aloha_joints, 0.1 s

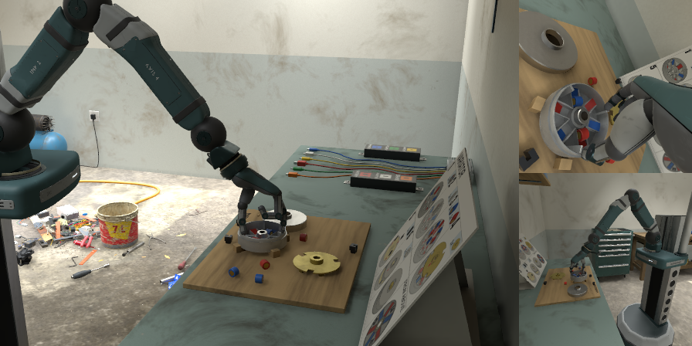R joints 4 34 108 -1 -20, 646 -41 885, 5 -21 -98, 98 21 0, 46, tips 15 5 124, 15 87 125, 7 44 74. Torso joints 601. Base. Camera 773 -1189 1382, -11 95 -31, 99 12 0
[0.074, 0.589, 1.882, -0.010, -0.357, 0.47, 0.015, 0.005, 0.124, 0.015, 0.087, 0.125, 0.007, 0.044, 0.074, 0.601, 0.000, 0.000, 0.000]

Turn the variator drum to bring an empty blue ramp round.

[0.092, 0.584, 1.879, 0.027, -0.125, 0.46, 0.015, 0.006, 0.124, 0.015, 0.087, 0.125, 0.006, 0.044, 0.074, 0.601, 0.000, 0.000, 0.000]
